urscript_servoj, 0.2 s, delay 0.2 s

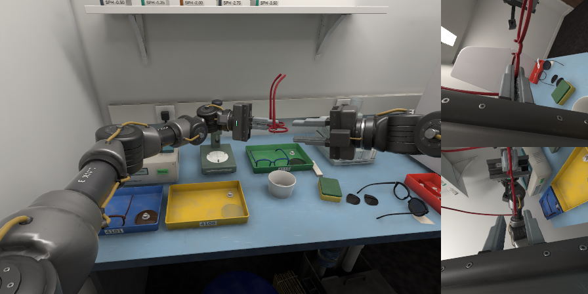R joints 93 -9 -77 38 -36 44 -21, 636 232 315, -12 97 -22, -3 -23 -97, 30. L joints 82 49 -92 55 20 66 -159, 707 331 278, 30 -95 6, -16 -12 -98, 4. Torso joints 747. Camera 120 58 568, 67 54 -50, 63 -78 0
servoj([1.6248, -0.1541, -1.3465, 0.6704, -0.6344, 0.7690, -0.3685]) # right
rq_move(186) # right
servoj([1.4271, 0.8596, -1.6120, 0.9568, 0.3562, 1.1540, -2.7802]) # left
rq_move(247) # left
set_torso([0.747])

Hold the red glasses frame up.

servoj([1.6303, -0.1257, -1.3246, 0.7830, -0.6586, 0.5922, -0.3521]) # right
servoj([1.2868, 0.7434, -1.4066, 0.7609, 0.5857, 1.3559, -2.6888]) # left
rq_move(244) # left
